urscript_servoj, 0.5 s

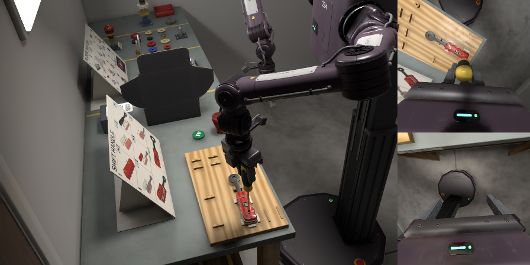R joints -67 147 7 133 -10 -18 146, 254 -208 933, 0 18 -98, 17 -97 -17, 110. L joints 116 62 -130 99 -75 17 -24, 437 351 1071, -13 -8 -99, -53 85 0, 33. Torso joints 882. Base. Camera 553 1126 1851, 0 -79 -62, -99 8 -10
servoj([-1.1626, 2.5652, 0.1178, 2.3263, -0.1804, -0.3084, 2.5491]) # right
rq_move(0) # right
servoj([2.0267, 1.0759, -2.2750, 1.7352, -1.3042, 0.2969, -0.4173]) # left
rq_move(179) # left
set_torso([0.882])
set_base([0.000, 0.000, 0.0000])

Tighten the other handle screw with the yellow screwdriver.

servoj([-1.1587, 2.5655, 0.1181, 2.3288, -0.1828, -0.3070, 2.5516]) # right
servoj([2.1044, 0.9548, -2.4062, 1.7857, -1.2665, 0.2541, -1.2601]) # left
rq_move(255) # left
set_torso([0.881])
set_base([0.000, 0.000, -0.0002])
